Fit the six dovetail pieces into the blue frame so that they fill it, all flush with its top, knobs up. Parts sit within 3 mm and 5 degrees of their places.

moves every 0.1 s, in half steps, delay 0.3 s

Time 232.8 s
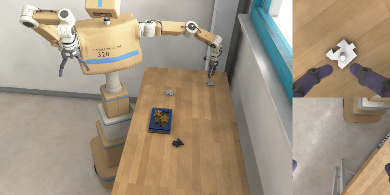C539 R401691540500600500593500537126t500426646i500574647e351622564 L626779663499600500564501577024t500521646i500480646e575686667

hold
hold
L495496497
L493496497
hold
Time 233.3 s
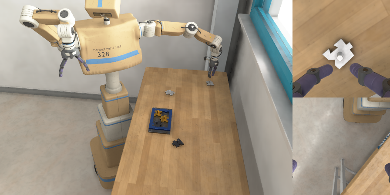C539 R401691541500600500593500537126t500426646i500574647e351622564 L627780663500600500564500577024t500521646i500480646e575686667

hold
Lt500499500
L495500502t500498500i500503500
L495508502t500492498i500511497
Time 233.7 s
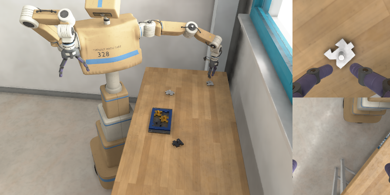C539 R401691541500600500593500537126t500426646i500574647e351622564 L626780663500600500564500577024t500521646i500480646e575686667

L497524501t500497499i500503499
L496540500t500492497i500511496
L496548500t500503501i500496502
L496546500
L496532503
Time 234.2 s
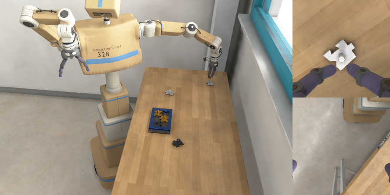C539 R401691541500600500593500537126t500426646i500574647e351622564 L626783662500600500564500577013t500515645i500486645e575689665

L496516503
hold
L497498501
hold
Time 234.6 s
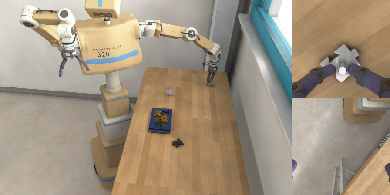C539 R401691540500600500593500537126t500426646i500574647e351622564 L626792663499600500564500577018t500518646i500483646e574695663

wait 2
L497496501t500496500i500505500
hold
Lt500496500
Lt500496500i500505500
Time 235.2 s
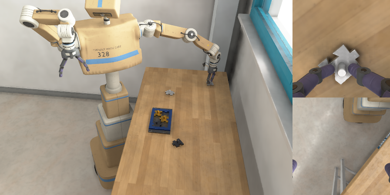C539 R401691541500600500593500537126t500426646i500574647e351622564 L626793663500600500564500577018t500518646i500483646e574695663

Lt500501500i500505500
Lt500496499i500506498
Lt500487494i500519490
Lt500478489i500529482
L497494501t500476487i500532480
L496490500
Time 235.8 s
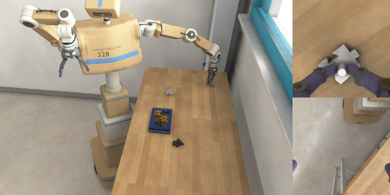C539 R401691541500600500593500537126t500426646i500574647e351622564 L626793662500600500564500577009t500515646i500489647e574695662

L496480500
L493460497
L486440487
L471430473500502500500
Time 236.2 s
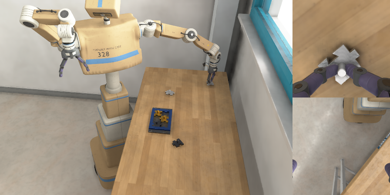C539 R401691541500600500593500537126t500426646i500574647e351622564 L626792662500600500564500577006t500513645i500490646e575694663

L456434457500504500500
L441450438499506502500
L431470423
L423486415501504503500
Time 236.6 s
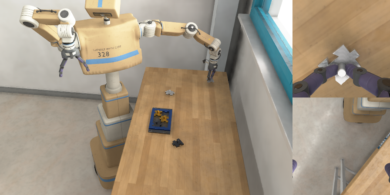C539 R401691541500600500593500537126t500426646i500574647e351622564 L623781658501600500564500577006t500513645i500490646e575684672

L420494411502504501500
L420496411499504502500
L419496410499504502500e508496464
L419496410499504502500e511494450
